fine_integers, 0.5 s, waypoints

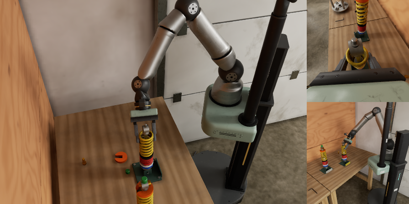R 355 416 226, -24 66 -71, 94 34 0, 58. Base. Camera 157 1212 1168, 15 -73 -67, -98 -21 0
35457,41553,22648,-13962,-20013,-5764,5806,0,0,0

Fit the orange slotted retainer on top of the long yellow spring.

35475,41569,22565,-13951,-19996,-5778,8006,15,-46,13
